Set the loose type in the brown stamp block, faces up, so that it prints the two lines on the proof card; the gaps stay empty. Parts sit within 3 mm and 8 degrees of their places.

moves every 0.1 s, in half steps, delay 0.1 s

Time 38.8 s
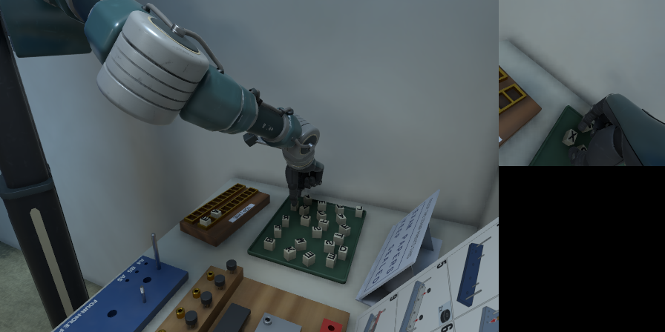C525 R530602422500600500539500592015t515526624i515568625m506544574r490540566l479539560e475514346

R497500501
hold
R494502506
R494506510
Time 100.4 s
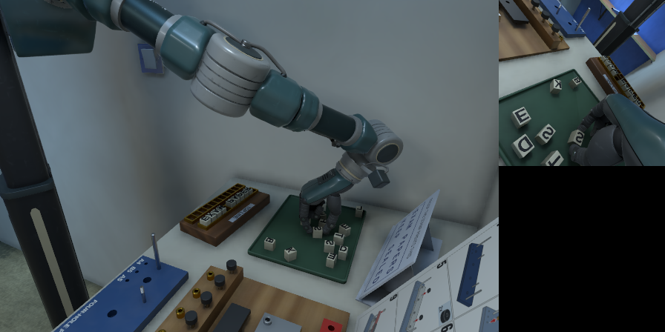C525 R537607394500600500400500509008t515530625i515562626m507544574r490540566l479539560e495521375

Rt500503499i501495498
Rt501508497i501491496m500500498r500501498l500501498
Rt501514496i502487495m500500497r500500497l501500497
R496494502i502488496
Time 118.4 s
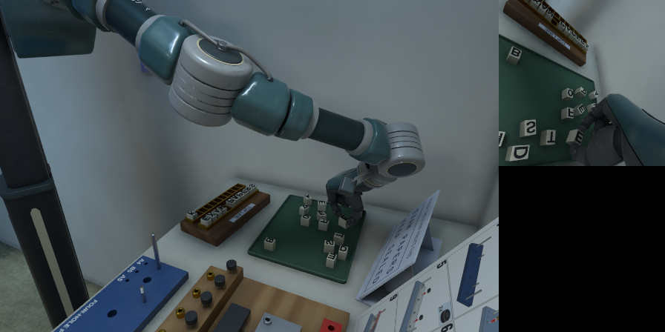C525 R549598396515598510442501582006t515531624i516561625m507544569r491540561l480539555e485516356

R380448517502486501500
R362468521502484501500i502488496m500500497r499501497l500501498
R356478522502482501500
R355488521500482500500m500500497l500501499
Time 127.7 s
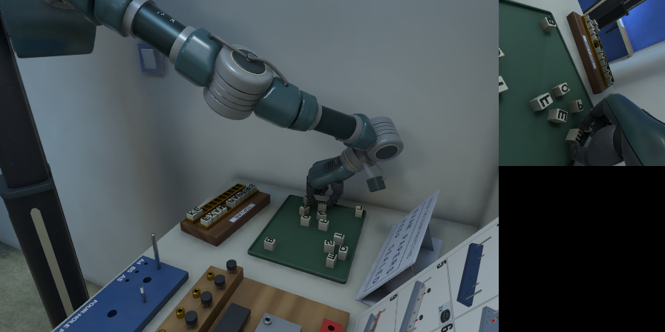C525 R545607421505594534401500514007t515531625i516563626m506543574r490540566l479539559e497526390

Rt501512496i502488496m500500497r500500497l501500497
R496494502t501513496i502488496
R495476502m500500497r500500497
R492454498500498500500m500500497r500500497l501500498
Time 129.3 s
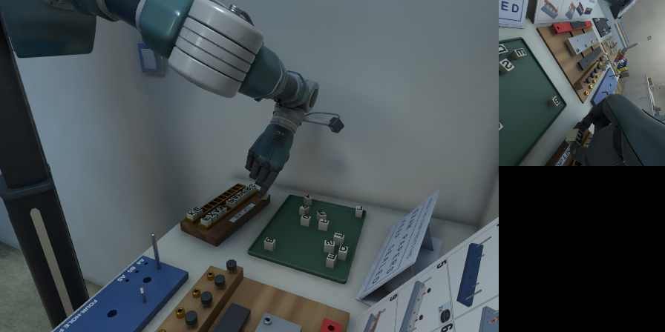C525 R501587403466594501497500400006t515531624i516561625m506545563r490541557l478541552e491510359

R396504517500400500500
R397508524497400501500e507516520
R404514531497404501500e524514543
R418518534500414500500e532510557
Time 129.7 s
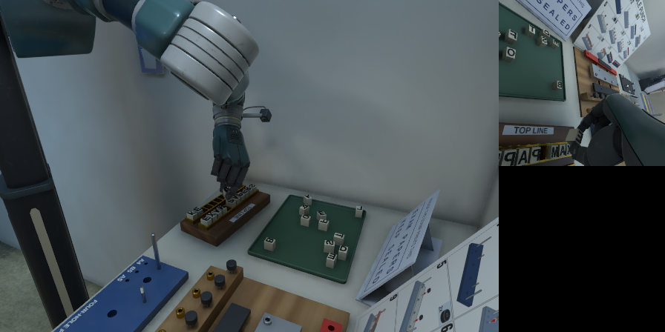C525 R482588407473594478562500422006t515531624i516561625m506545563r490542556l478542551e492513363

R439526530500440500500e529512558
R460530518500468500500e521512549
R479528509500488500500e511508529
R492520502500496500500e507500516
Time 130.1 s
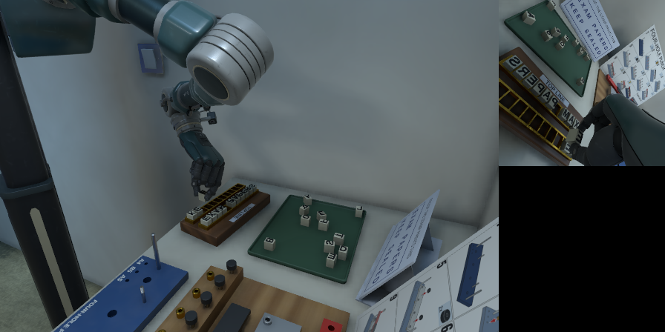C525 R474593411480594472582500443006t515531624i516561625m506545563r490542556l478542551e497516373

R498510499
hold
hold
hold
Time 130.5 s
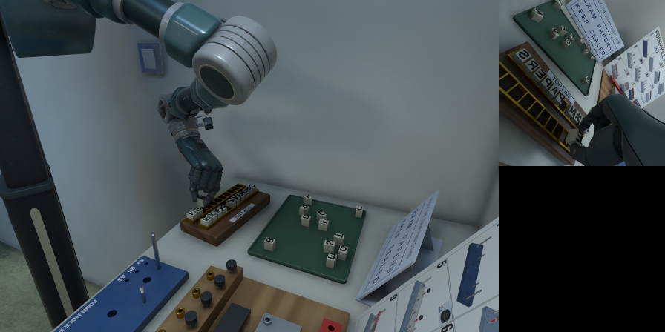C525 R474595411481594472583500444006t515531624i516561625m506545563r490542556l478542551e497516374

hold
hold
R499500502
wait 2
R496500502
hold
R497500501
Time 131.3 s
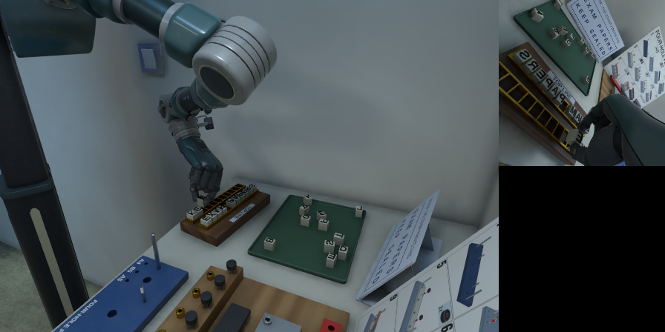C525 R474595411481594472583500444006t515531624i516561625m506545563r490542556l478542551e497516375

R498502499
R498508499500502500500t502512497r500501499e504496505
R497512501500504500500e507496511
R499512502e507494511
R498510499e503496506
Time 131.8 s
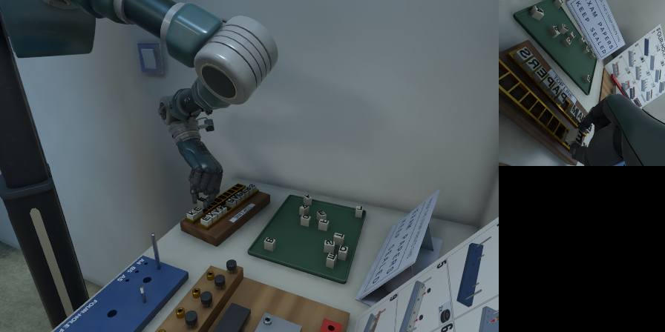C525 R474597411480594472582500442006t516532624i516561625m506545563r490543556l478542551e498515376

R498510495
R498508495
R498506499
R496506502
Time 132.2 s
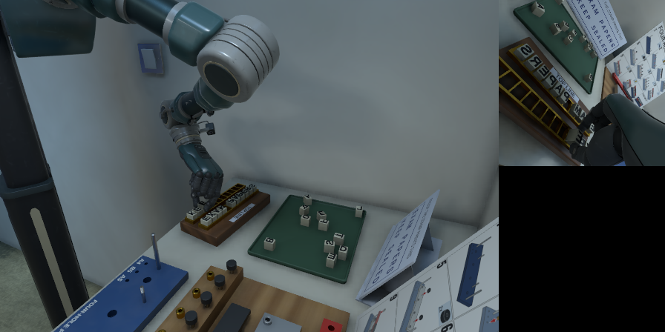C525 R474599410480594472582500442007t516531624i516561625m506545563r490543556l478542551e498515377

hold
R497500501
hold
hold
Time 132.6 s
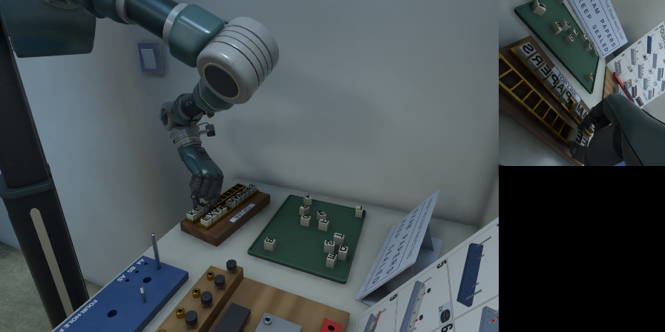C525 R474600411480594472582500442006t516531624i516561625m506545563r490543556l478542551e498516377

R497500501
Rt501509498i501492498
R497502501t500503499i500497499
Rt500499500i500501500
Rt500499500i500501500
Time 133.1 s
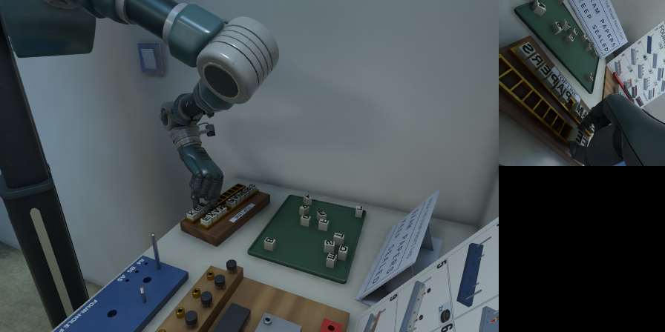C525 R474600411480594472582500442007t516531624i516562625m506545563r490543556l478542551e498516377

Rt500498500i500502500
Rt500498500i500502500
Rt500497500i500503500
Rm500499503r500499502l500499501
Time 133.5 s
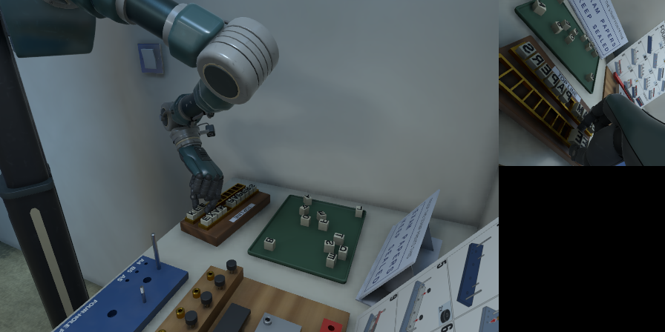C525 R474600411480594472582500442012t515528624i516565625m506545563r490543556l478542551e498516377

Rt500498500i500502500m500499506r500498506l501498505
Ri499502500r500499504l500499503
R497496501m500500506r500499503l501498505
R499478502m500500505r500499505l500499504e509482500
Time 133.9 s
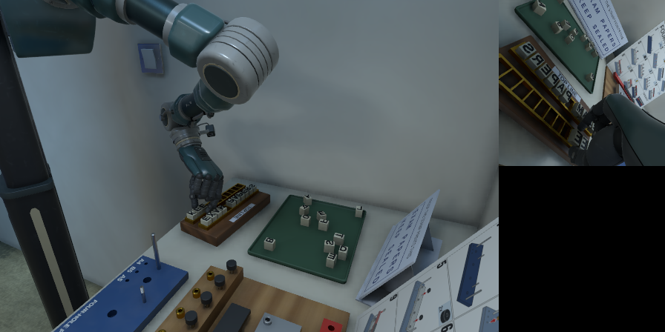C525 R474600411480594472582500442014t515526624i515568625m507543569r490541560l478540555e498516377

R502460501500504500500m500500505e514468499
R513456501501530498500m500500502r500500504l500499502e511462488
R525462500502560497500m500500502l501500502
R534474501505584491500r500500501
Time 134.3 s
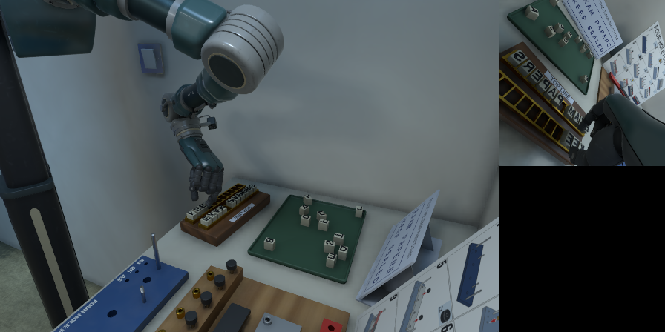C525 R475593411477594475574500432014t515526624i515568625m507543573r490540565l478539558e500510375

R535482499506594490500
R535486499505600487500
R536488502504600484500
R537492503501600482500
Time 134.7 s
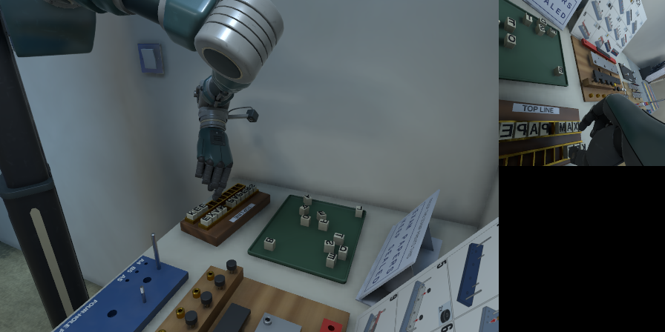C525 R483590411476597495517499401014t515526624i515568625m507543574r490540566l479539560e498506368

R537494503498598483500
R537494503494598483500
R538494506492598482500
R538496506488598484500e496488486
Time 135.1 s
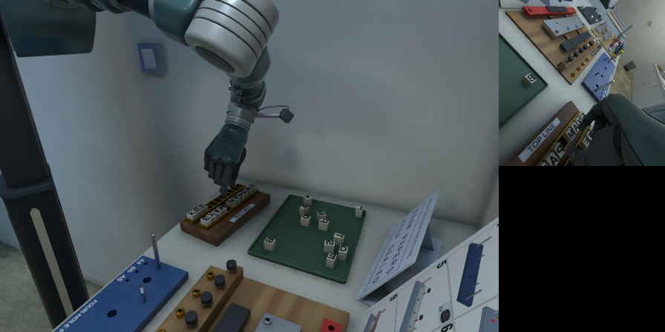C525 R491589412489599505450499413014t515526624i515568625m507543574r490540566l479539560e497504363

R539498508487598486500e495492488
R542498508484598488500
R542498508482600492500
R542500508481600496500
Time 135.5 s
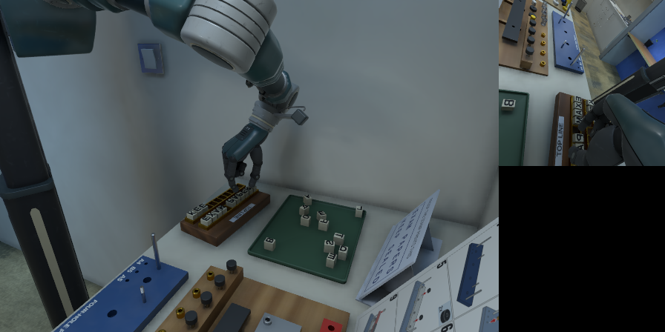C525 R500589413501600497407500464014t515526624i515568625m507543574r490540566l479539560e496503362

R542500508479598500500
R544502507479598504500
R546502508481598505500
R547504506483598509500
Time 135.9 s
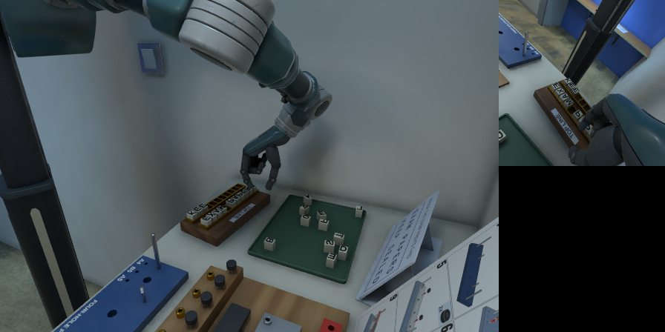C525 R509589414494598483405499532014t515526624i515568625m507543574r490540566l479539560e495503361

R546504503486598513500
R547504502489598515500
R546506501490598517500
R544506500493598517500
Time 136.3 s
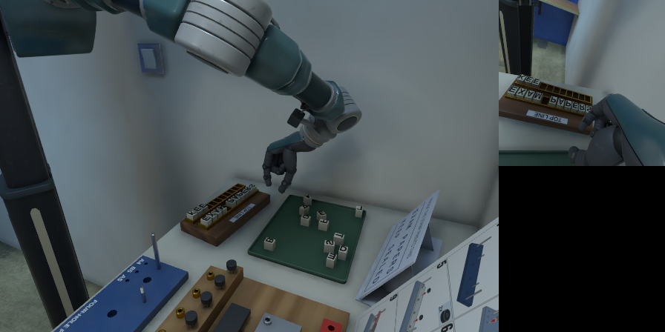C525 R518590415473595484447499585014t515526624i515568625m507543574r490540566l479539560e494504359

R543510497496598519500
R541510496499598518500
R538514494502598517500
R533516494504598514500
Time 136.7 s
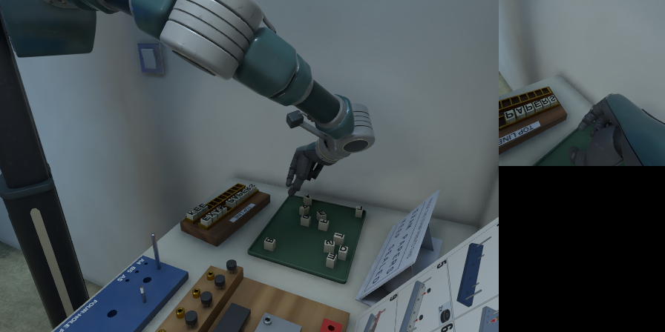C525 R527592416457590506513500599014t515526624i515568625m507543574r490540566l479539560e489503353

R529520493506594510500
R523526497506576506500
R516530500503552502500
R508530502500526500500
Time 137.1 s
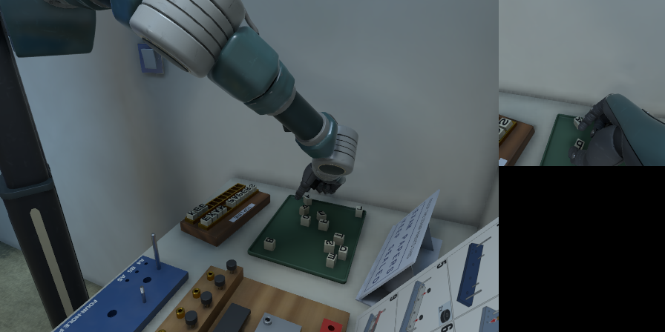C525 R533597416462587533566500575014t515526624i515568625m507543574r490540566l479539560e485502348

R501526503500510500500
R496516502
hold
hold
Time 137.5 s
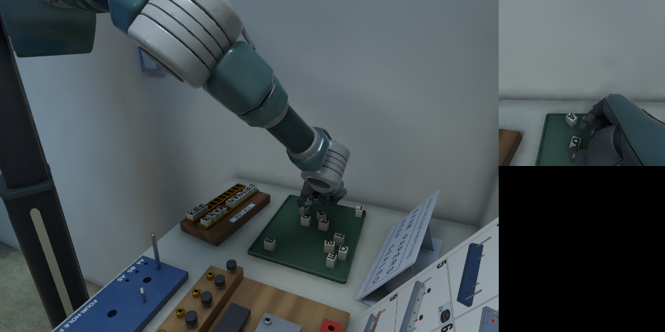C525 R534601416465586536572500569014t515526624i515568625m507543574r490540566l479539560e485504349

hold
hold
R496506502498498499500
R495516502
R494522503500498500500
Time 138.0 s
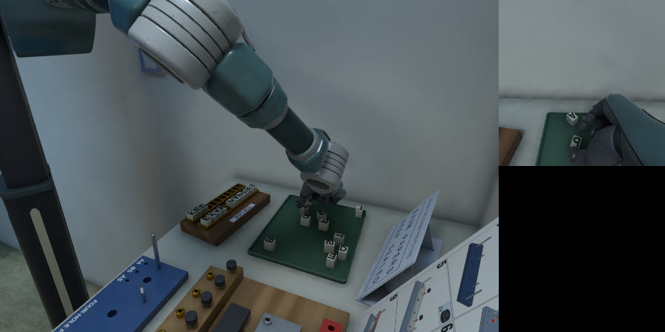C525 R534603416465587535571500570014t515526624i515568625m507543574r490540566l479539560e485505350

R496522502
R498518503
R500512500t500502500i500497500
Rt500505500i500495500
